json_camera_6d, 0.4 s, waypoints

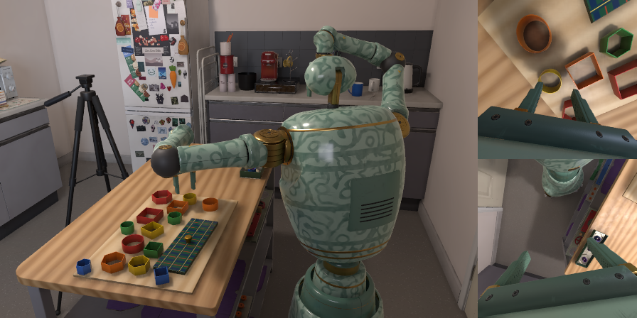R 337 -269 1516, 1 93 36, -93 14 -34, 110. L -205 112 1438, 2 93 37, -85 21 -48, 55. Base. Camera 695, -2 -93 -36
{"right": {"position": [0.337, -0.269, 1.516], "rotation": [0.373, 0.325, -0.869, -0.928, 0.145, -0.344], "gripper": 0.110}, "left": {"position": [-0.205, 0.112, 1.438], "rotation": [0.527, 0.306, -0.793, -0.849, 0.209, -0.484], "gripper": 0.055}, "base": [0.000, 0.000, 0.000]}

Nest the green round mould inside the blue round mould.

{"right": {"position": [0.337, -0.270, 1.516], "rotation": [0.373, 0.326, -0.869, -0.928, 0.146, -0.344], "gripper": 0.110}, "left": {"position": [-0.309, 0.158, 1.335], "rotation": [0.529, 0.302, -0.793, -0.848, 0.204, -0.489], "gripper": 0.055}, "base": [0.000, 0.000, 0.000]}
